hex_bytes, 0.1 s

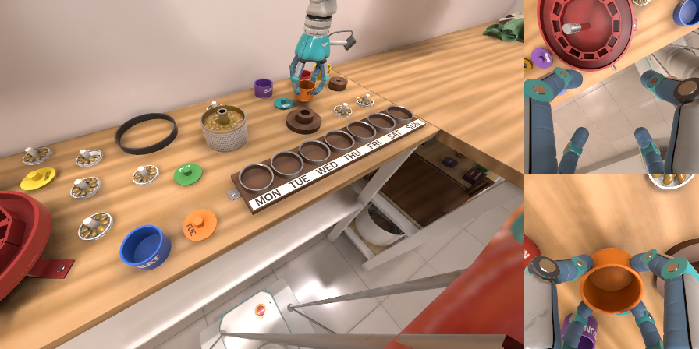R 124 263 527, -1 100 -1, -69 -1 -72, 52, tips 0 -32 123, 33 0 123, 0 33 123, -33 0 123. L -358 48 -6, 1 100 0, 71 0 70, 76, tips 0 45 123, 45 0 123, 0 -45 123, -45 0 123. Base. Head -30 52. Camera 313, 0 79 62, 100 0 0

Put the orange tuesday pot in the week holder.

8798CE78B800800800B35800800800800800800800800800800800800800800800800800800654800800800800800800800800800800800800800800800800800
